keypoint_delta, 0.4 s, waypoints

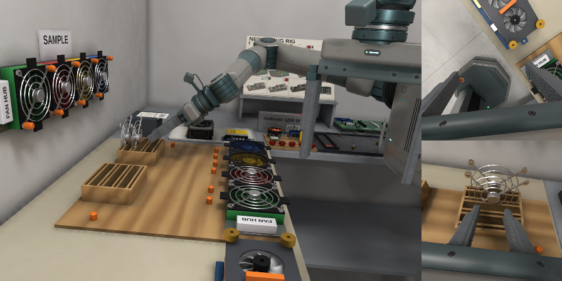R -155 303 977, -78 62 8, 10 0 100, 46. L 216 159 447, 0 100 0, -84 0 55, 128. Base. Camera 385, 2 30 95, 100 -6 0

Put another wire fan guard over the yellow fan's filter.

R468519508495492494491492494 L500500500 B500500500
